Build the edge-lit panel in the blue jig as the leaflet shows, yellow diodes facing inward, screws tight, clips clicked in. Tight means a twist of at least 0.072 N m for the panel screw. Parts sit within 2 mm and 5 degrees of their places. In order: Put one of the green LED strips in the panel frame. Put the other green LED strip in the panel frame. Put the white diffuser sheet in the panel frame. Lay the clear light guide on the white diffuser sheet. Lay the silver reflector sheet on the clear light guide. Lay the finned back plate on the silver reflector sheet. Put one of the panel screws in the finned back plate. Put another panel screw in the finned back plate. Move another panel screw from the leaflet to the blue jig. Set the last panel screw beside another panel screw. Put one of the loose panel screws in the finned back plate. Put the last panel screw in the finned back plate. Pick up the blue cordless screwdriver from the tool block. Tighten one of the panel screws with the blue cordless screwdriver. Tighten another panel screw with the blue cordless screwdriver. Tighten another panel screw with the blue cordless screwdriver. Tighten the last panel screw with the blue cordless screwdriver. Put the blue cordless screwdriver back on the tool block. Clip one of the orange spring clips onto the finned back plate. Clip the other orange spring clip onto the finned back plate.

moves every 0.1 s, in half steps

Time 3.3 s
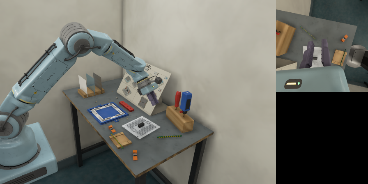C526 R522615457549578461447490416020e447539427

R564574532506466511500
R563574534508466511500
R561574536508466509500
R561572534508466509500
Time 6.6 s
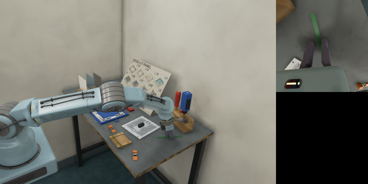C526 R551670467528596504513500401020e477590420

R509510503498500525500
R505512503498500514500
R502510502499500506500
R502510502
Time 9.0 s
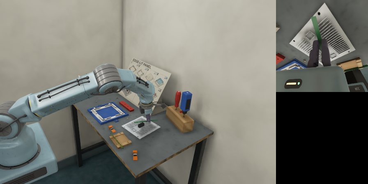C526 R518661492516599503525499403007e471574429

R415494559502488500500
R415496559502486502500e484478527
R415496559500486502500e483482531
R415496559500488500500e480482538
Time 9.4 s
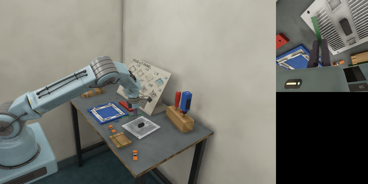C526 R499660505515599505535500406007e467569436

R415494559500488500500e478484540
R414494557500486500500e476484540
R414496557500486500500e475486545
R414496557500486500500e475490545
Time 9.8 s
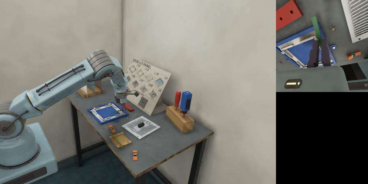C526 R480659517515599507544500410007e461565445

R413496559500484500500
R411498560500484502500
R414502557502484502500
R416510555500480502500
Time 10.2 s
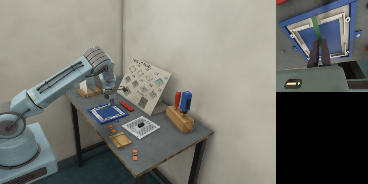C526 R461659530513599509555500417007e455564456

R436520541500484500500
R471528519
R496524503e507518507
hold
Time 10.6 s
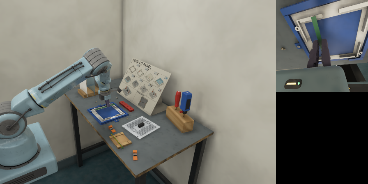C526 R455664533513599510559500419007e453567462

R500502500
hold
R500500500
R498504500
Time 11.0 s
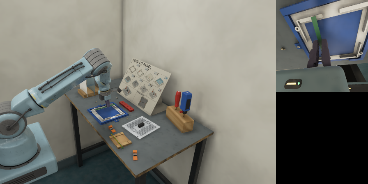C526 R455664533513599510559500419007e454568462

R492512503498498500500
R490518504
R494516503
R498508500
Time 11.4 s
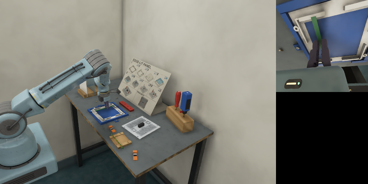C526 R454667534513599509560500420007e453569464

hold
hold
R502502500500500500514
hold
hold
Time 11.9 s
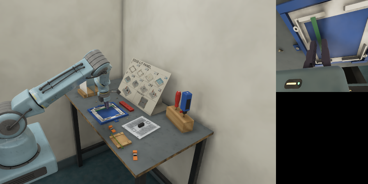C526 R454668534513599509560500420020e453570464

hold
R495500495501500508500
R488502490502500522500
R485502486505498530500
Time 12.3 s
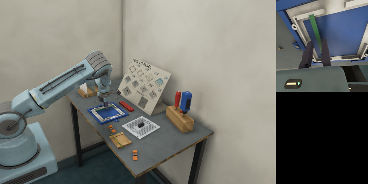C526 R453668533505599510560505420021e456571461

R486502488511498531500
R490502491517498530500
R497502496522500525500
R500502500528500522500
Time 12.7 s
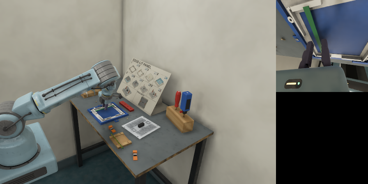C526 R451668531484596521558526423021e465578450

R498502500530500521500
R500502500528500522500
R500502500528500522500
R502502500530500521500
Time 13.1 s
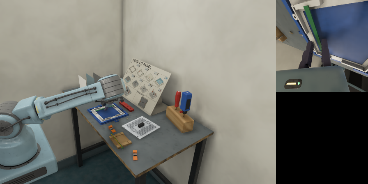C526 R450669531471588538553548430021e474590437

R502502500530500521500
R500502498528500522500
R500500498528500522500
R500500500523500516500
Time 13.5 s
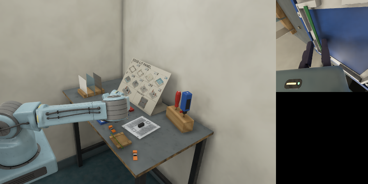C526 R450669531457569558542572445021e479608424

R499500504
R495500507
R493500507500500500500
R497500505e501506504
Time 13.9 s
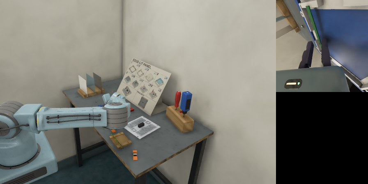C526 R450669532454565561539576448021e479612423

R498498502
R500496502
hold
hold
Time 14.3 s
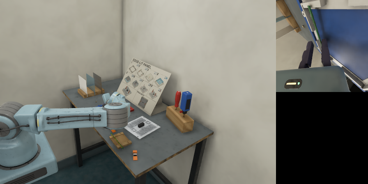C526 R450668533454565561539576448021e479612423

hold
R500500500500500500478
hold
hold
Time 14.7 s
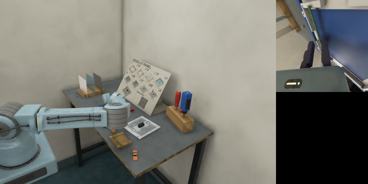C526 R450668533454565561539576448014e479612423

hold
hold
hold
hold
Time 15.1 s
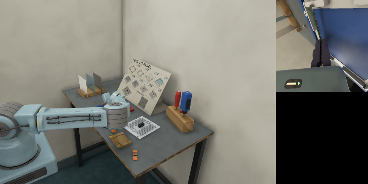C526 R449667533454564561539577449001e479612423

hold
R502504498496500499500
R502494498493500497500
R500488500487500492500
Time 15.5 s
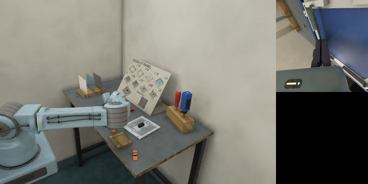C526 R450667533455566560540575447001e479610424

R495488505478500488500
R490494510471498483500
R492498512468498481500
R493498509468498479500
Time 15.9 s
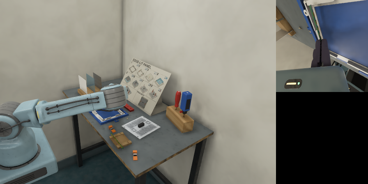C526 R448665534463581546548559435001e475594435

R493498509466498479500
R491498510466498481500
R491498510468498481500
R493496509468498481500
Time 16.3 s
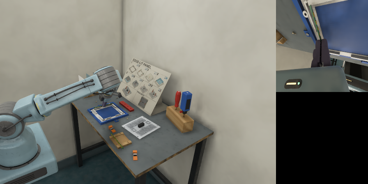C526 R447665536474593526555537425001e466581451

R493494509468498481500
R493494507468498481500
R493496507468498481500e452484565
R495496507475498484500e460492553
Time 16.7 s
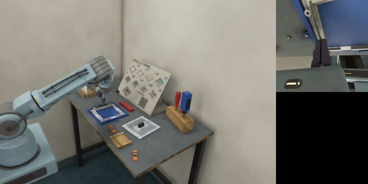C526 R445663538490599500559507420001e455576465

R497498505487500492500
hold
hold
hold
R500508498
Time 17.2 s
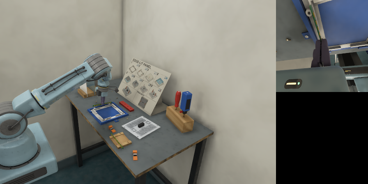C526 R445663539493600495559500420001e452575469

R500516498502498498500
R500518498
R500514500500500500500
R502512502
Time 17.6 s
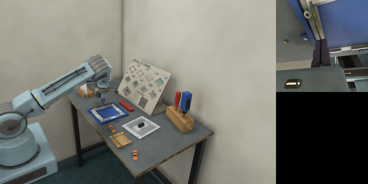C526 R445666538494600495560500420001e453577469

R505510503
R502504502502500498500
R500504502
R498506502505500493500
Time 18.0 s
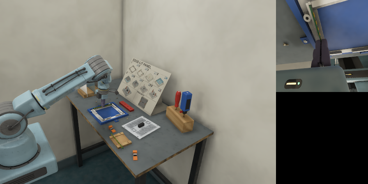C526 R445668539495600495560500420001e453577470

R498510500509500490500
R498508498507500491500
R500508498505500493500
R500506498
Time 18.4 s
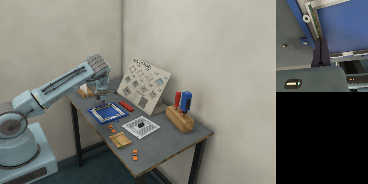C526 R445669539501600500560500420001e452576470

hold
hold
R500506498500500500510
hold
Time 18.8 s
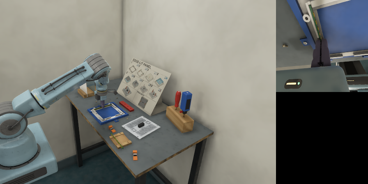C526 R445669539501600501560500420005e452575469

hold
hold
hold
R495500509500500500495
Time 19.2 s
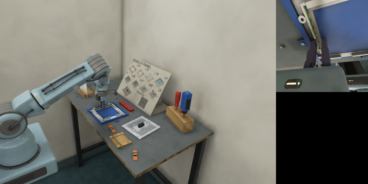C526 R446670537501600500560499420012e452575469

hold
hold
hold
hold
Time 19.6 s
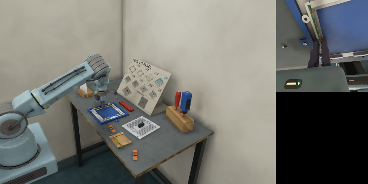C526 R445670539501600500560499420007e452576470

hold
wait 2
R502500498
hold
hold
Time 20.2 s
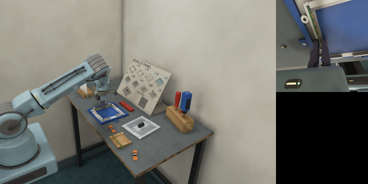C526 R445670538501600500560499420007e452576470

hold
R500494500
R502488498
R502480498
R500476498502498500500
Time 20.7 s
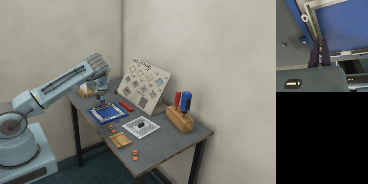C526 R446667538501600500560499420007e452574469

R501476494507490495500
R504478485512482490500
R509480468516476487500e513464455
R512486451518474487500
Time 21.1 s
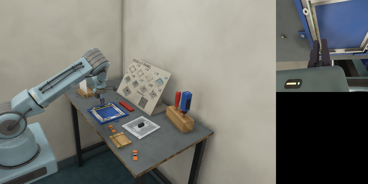C526 R446663534507599509569501427007e453567462

R515490435518474487500
R516494424518472487500
R520496415516472487500
R520500413514472489500e511464423
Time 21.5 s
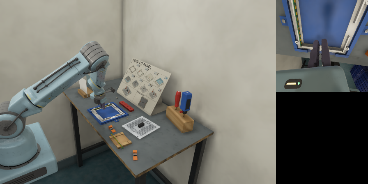C526 R450661518514596524582502444007e455557448

R520500412512470490500e515472418
R521500411512468490500e514478416
R522500413510466490500e514484414
R522500415507466493500e512490415
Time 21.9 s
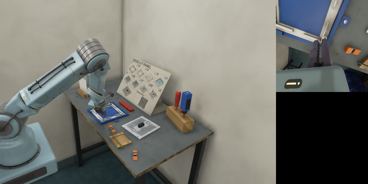C526 R455661499514592536594500465007e458552430

R523500419505466495500e504488418
R523498423505466495500e496484428
R521498430503466495500
R521496432501466496500
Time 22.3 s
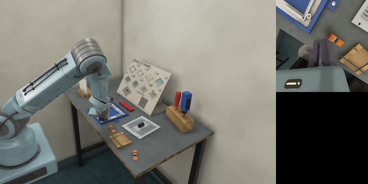C526 R460661483507591542599497490007e457548414

R520496436502466498500
R520496440500464498500
R519494444498464500500
R518492448498464500500
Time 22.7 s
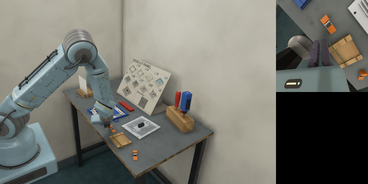C526 R464660469497590542598496517007e450540416

R516492453498466500500
R517492455496466503500
R515490459496466503500
R514490463497466505500
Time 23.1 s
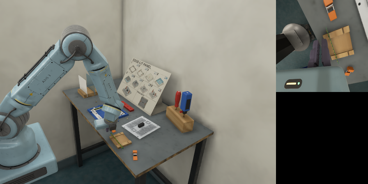C526 R468657459485591538591497542007e447538418

R511492470496472503500
R507494481496482503500
hold
R502500498498498500500
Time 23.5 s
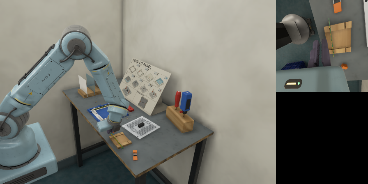C526 R469656454478591534584500555007e447538419

hold
hold
hold
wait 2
R498500502
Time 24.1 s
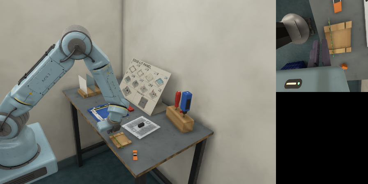C526 R469656455478592533583500555007e447538420

hold
hold
hold
R524522500498500498513
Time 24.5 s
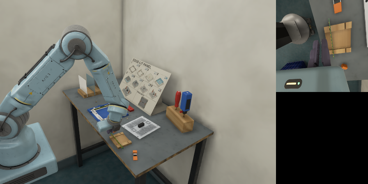C526 R470656455478592533583500555007e447538420

R546544498495500497500
R542552499495500497500
R524544500
R510532498498502498500
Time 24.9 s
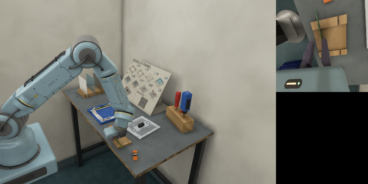C526 R477667455480593531583500555020e455546422

R502524498
R498512498
hold
hold
hold
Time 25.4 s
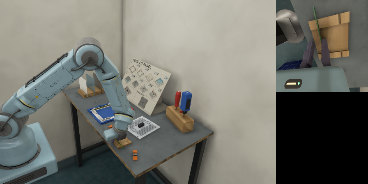C526 R477669454480593530584500555020e456548422

R500500500500500500480
hold
hold
hold
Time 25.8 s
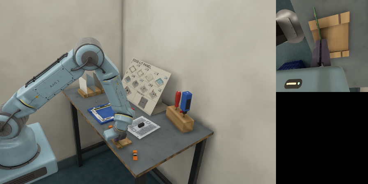C526 R477669454480593530584500555002e456548422

hold
hold
R500490500
R500470500
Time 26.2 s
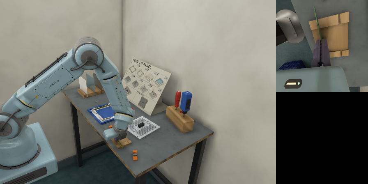C526 R477667454480593530584500555001e456548422

R500464502500504500500
R501474504498512502500
R498484512496522503500
R496484525496530503500
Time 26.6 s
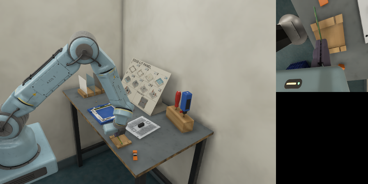C526 R477662456483593531590502544001e452543424

R494482537494534503500
R494482548495538505500
R490484559495538505500
R488486563494538503500
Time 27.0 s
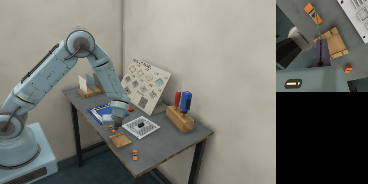C526 R475658467488594532598506517001e446540432

R487488569494538501500
R486490571494536503500
R486490573494538503500
R484492574494538501500
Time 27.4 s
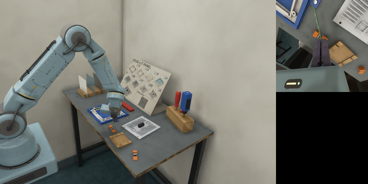C526 R472656483496595530599508488001e439538444

R484494572496536499500
R483496570496536499500
R487498567496538499500
R486500563494538499500
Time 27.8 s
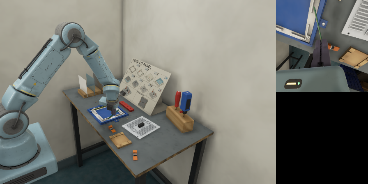C526 R468655498504596527592507461001e429539458

R487504555495538497500
R488506549495538495500
R491508540497538494500
R494510534499538494500
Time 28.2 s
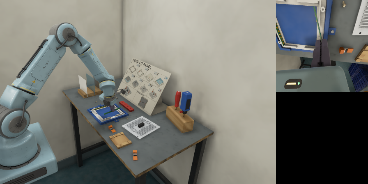C526 R466656508514597522577503436001e418542471

R496514523499538494500
R498518514499538494500
R499522508499528494500
R500528502499512496500
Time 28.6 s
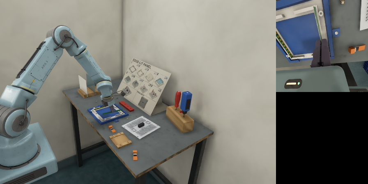C526 R466661511522596517560500420001e410547480

R500526500
R500514500500500500500
hold
hold
hold
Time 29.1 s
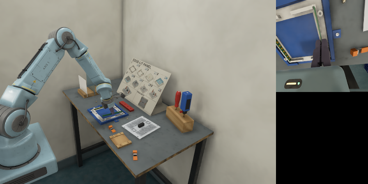C526 R466663511523596517560500420001e412549482

R498506502
R497512507502502500500
R499516506
R500512502
